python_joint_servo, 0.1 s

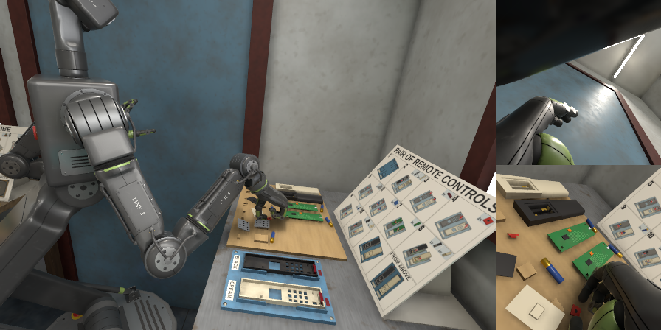R joints 13 21 1 117 10 -95 24, 470 -309 9, 1 3 -100, 95 -32 0, 10, tips 17 29 106, 18 65 107, 6 44 74, -10 40 66, -21 39 59. L joints -45 16 -17 139 6 66 -5, 218 148 264, 84 -24 49, 44 -24 -86, 96, tips 15 12 123, 21 -106 124, 4 -106 125, -13 -107 122, -28 -104 102. Torso joints 361. Base. Camera -17 -821 435, 56 76 -33, 81 -58 8
right.servo_j([0.235, 0.359, 0.018, 2.039, 0.171, -1.654, 0.419])
right.gripper.move(0.010)
right.move_thumb(0.017, 0.029, 0.106)
right.move_index(0.018, 0.065, 0.107)
right.move_middle(0.006, 0.044, 0.074)
right.move_ring(-0.010, 0.040, 0.066)
right.move_little(-0.021, 0.039, 0.059)
left.servo_j([-0.782, 0.273, -0.303, 2.418, 0.102, 1.145, -0.083])
left.gripper.move(0.096)
left.move_thumb(0.015, 0.012, 0.123)
left.move_index(0.021, -0.106, 0.124)
left.move_middle(0.004, -0.106, 0.125)
left.move_ring(-0.013, -0.107, 0.122)
left.move_little(-0.028, -0.104, 0.102)
torso.move(0.361)
base.move(0.000, 0.000, 0.000)

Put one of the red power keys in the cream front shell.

right.servo_j([0.231, 0.357, 0.017, 2.036, 0.169, -1.646, 0.419])
right.gripper.move(0.009)
right.move_index(0.017, 0.065, 0.107)
